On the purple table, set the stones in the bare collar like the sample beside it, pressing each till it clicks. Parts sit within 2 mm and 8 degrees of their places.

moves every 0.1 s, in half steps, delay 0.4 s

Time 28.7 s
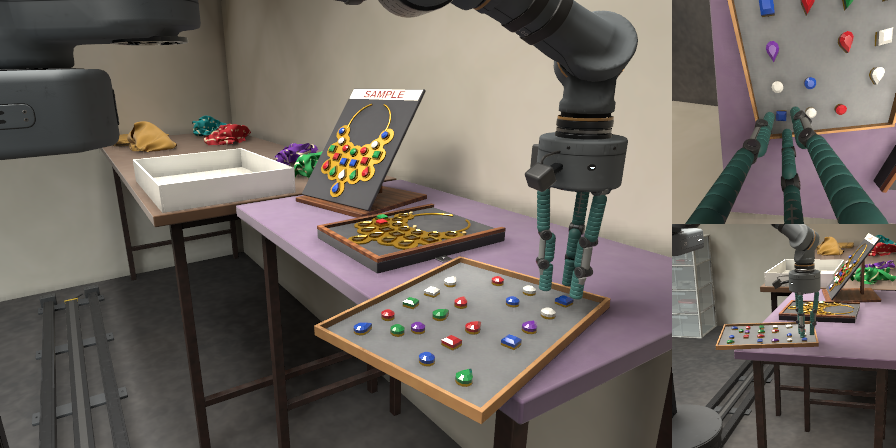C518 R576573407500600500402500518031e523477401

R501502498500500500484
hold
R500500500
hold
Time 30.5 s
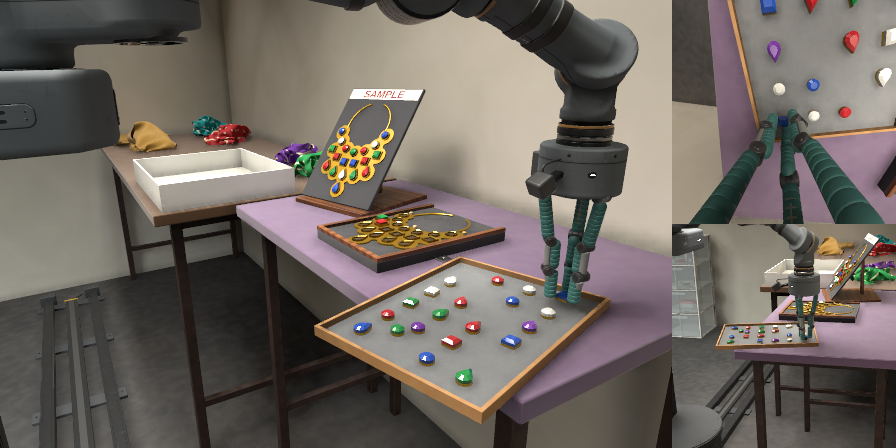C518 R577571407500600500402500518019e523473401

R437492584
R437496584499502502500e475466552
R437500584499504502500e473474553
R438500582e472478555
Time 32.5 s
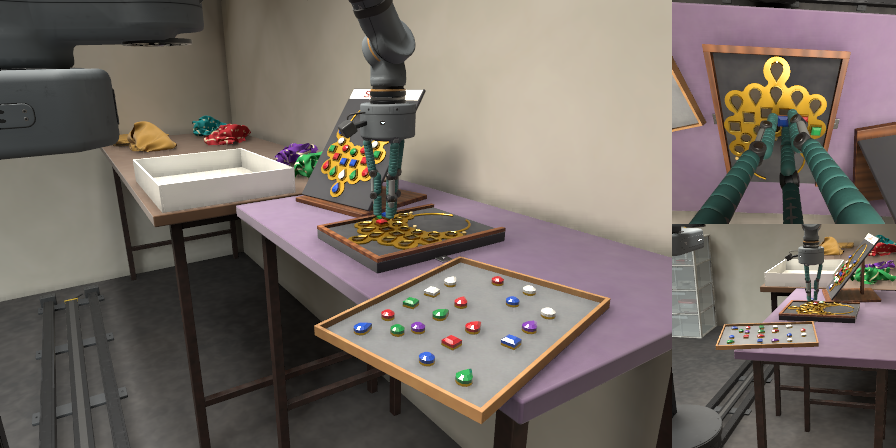C518 R523566481499600500404500528019e496449452

hold
hold
R500508500
R502516501
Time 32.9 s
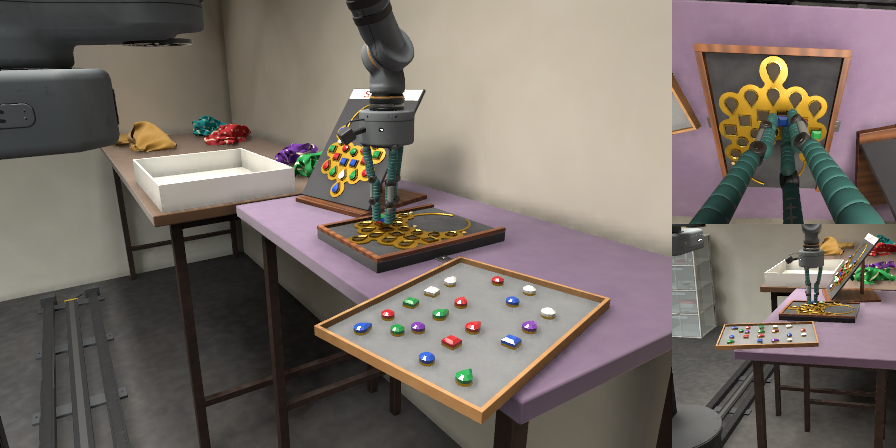C518 R523568482500600500404500528019e496451453

R502518501
R500516500500498500500
R500518500
R500520500
R500522500
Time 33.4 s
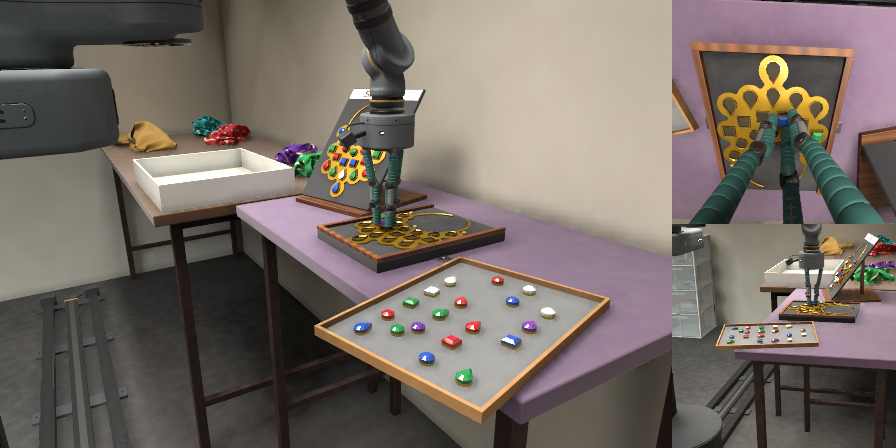C518 R523571482499600500404500528019e496453453

hold
hold
R500510500500500500508
R500502500500500500510
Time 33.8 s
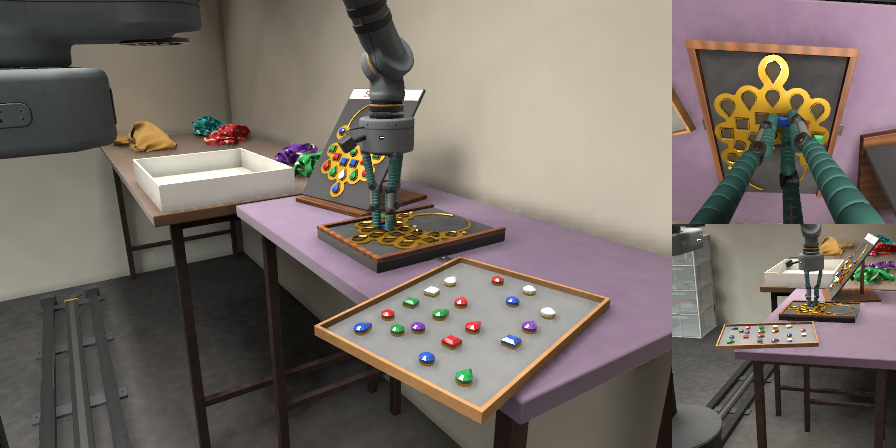C518 R523571482500600500404500527019e497454453

R500500500497502501506
hold
R500500500500500500500
hold
hold
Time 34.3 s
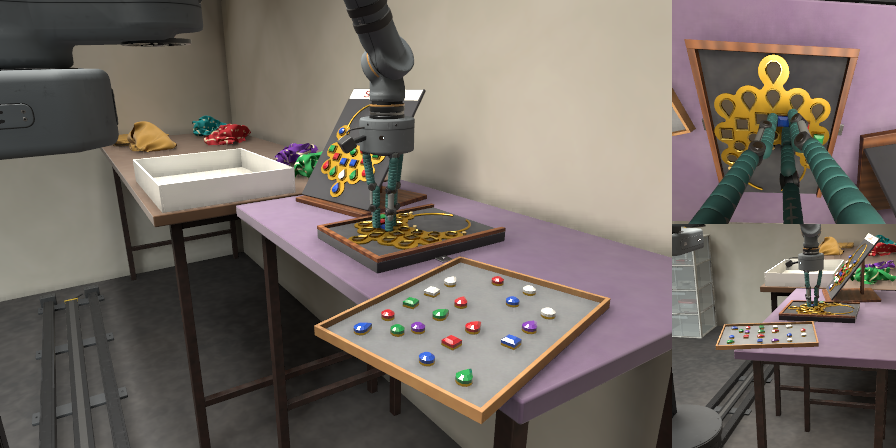C518 R523571482500600500404500527026e496454453

R502488496
R502478490500500500505
R507476473500498500500
R512482453500496500500
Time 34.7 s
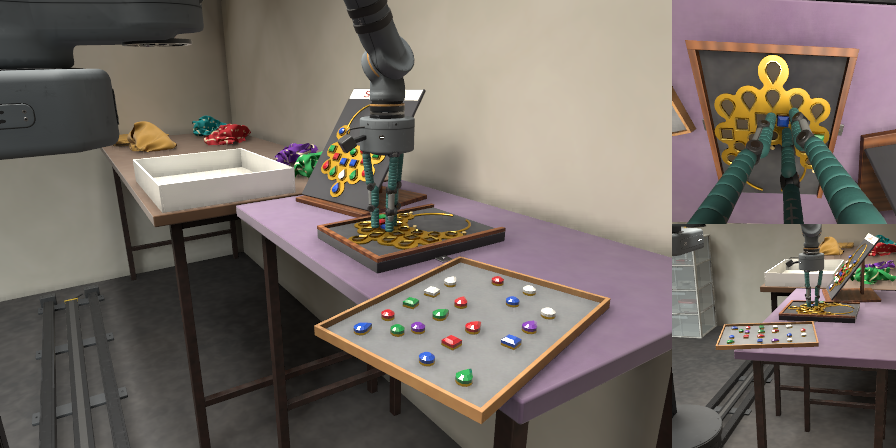C518 R523571482499600500404500528026e496454453

R520486424500494500500
R527492403500492500500
R529496393500492500500
R527498392499494502500
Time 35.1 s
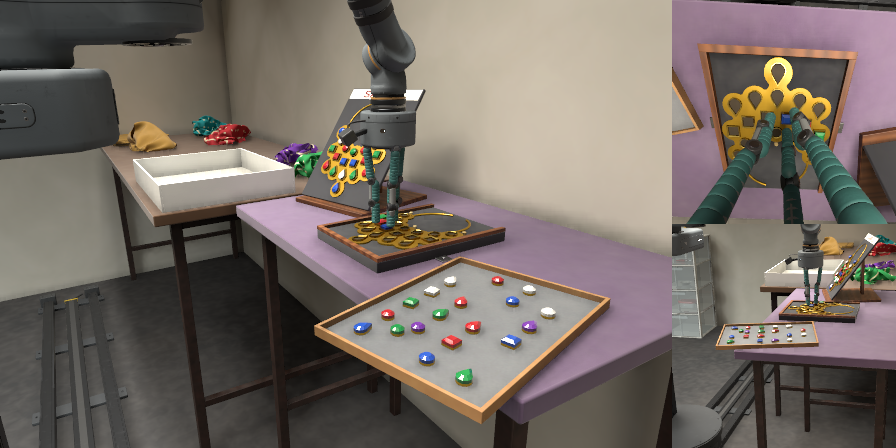C518 R524567478500600500404500527031e498448449

R529500393499494502500
R529500393500494500500
R529500393500494500500
R527500392500492500500
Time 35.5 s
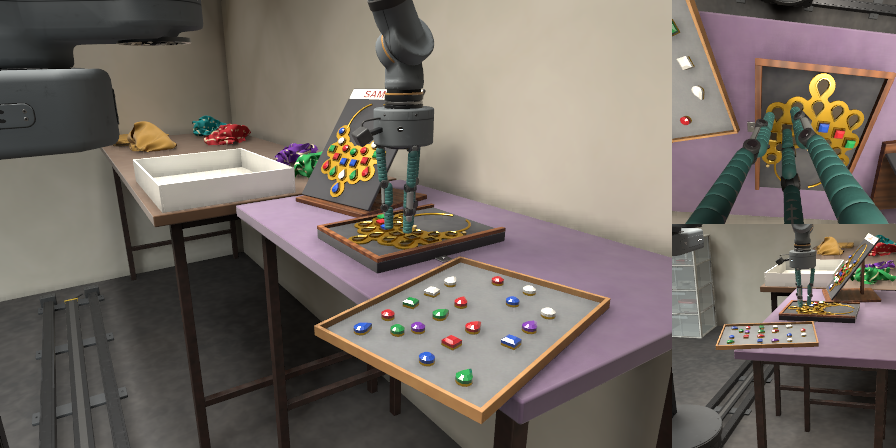C518 R530566457500600500402500521031e504443434

R529500393500492500500
R529500393499494502500
R528504395498494499500
R528510395498494499500
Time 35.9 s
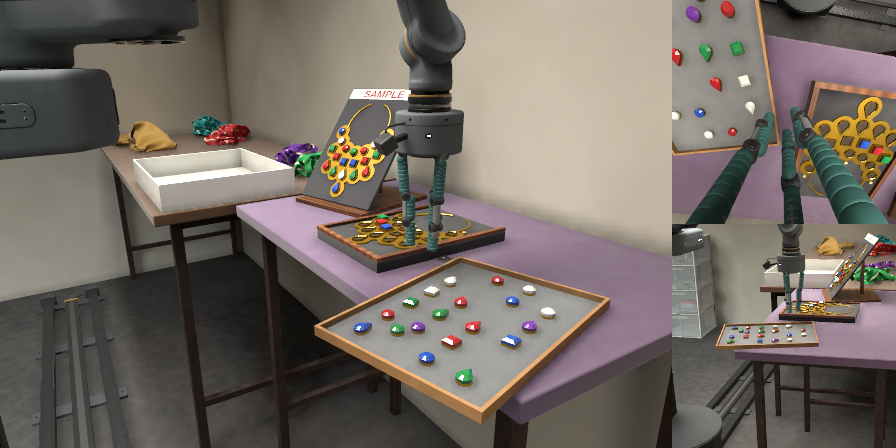C518 R535566436500600500402500517031e508442421

R526516394500494500500
R528518395500494500500
R526520404500492500500
R522518420498492499500
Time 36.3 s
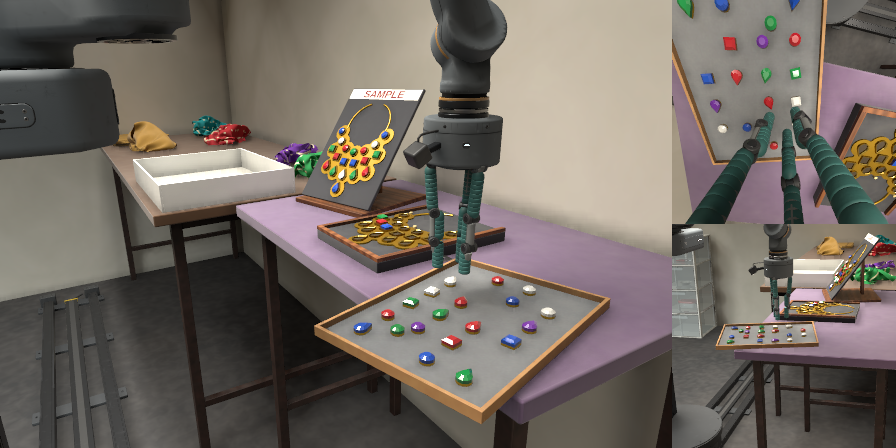C518 R542566410500600500401500511031e514442400

R515514445498494499500
R510508467498496499500
R505504483
R503500493501498498500
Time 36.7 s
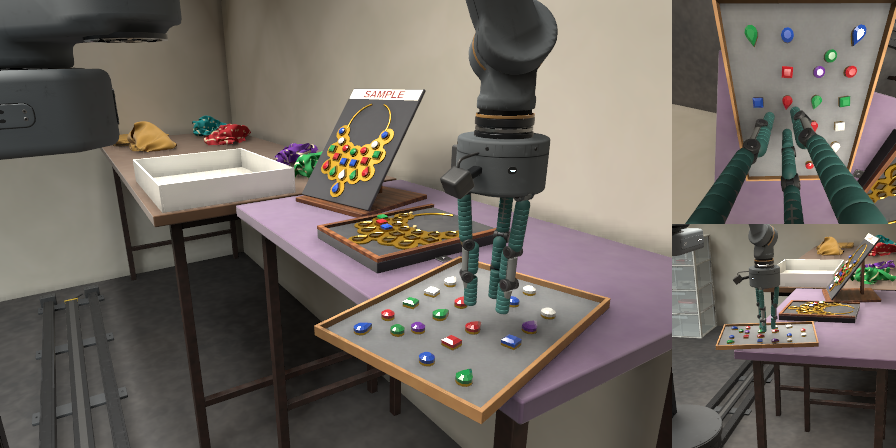C518 R548570389499600500400499506031e517447384

hold
hold
hold
hold
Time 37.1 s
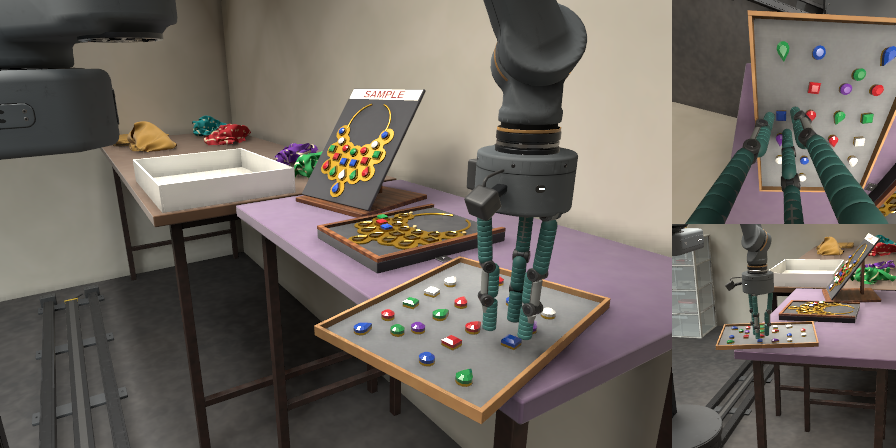C518 R550572382500600500400500503031e517449381

hold
R501512498
R501522498
R501520498
R500514500
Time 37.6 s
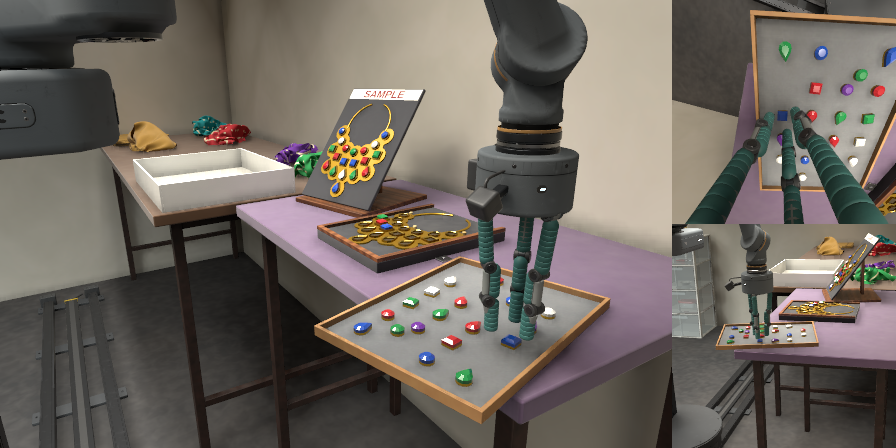C518 R550572382500600500400500502031e517448381

hold
hold
R500500500500500500484
hold
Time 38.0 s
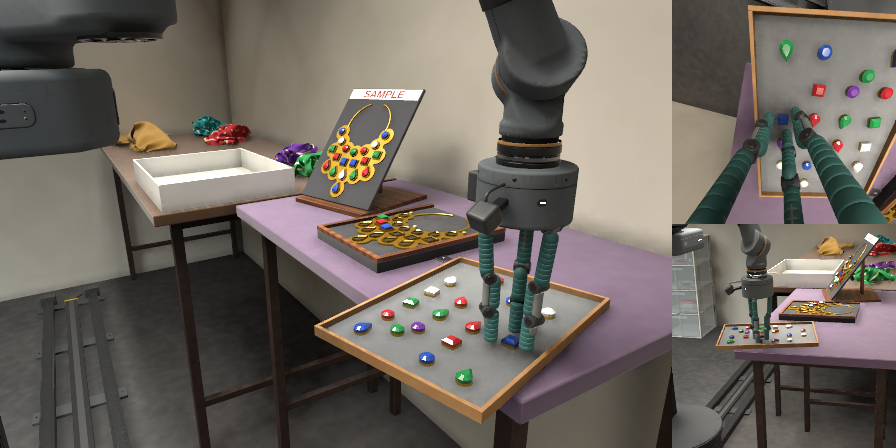C518 R550576381500600500400500502031e518452381

hold
hold
hold
hold
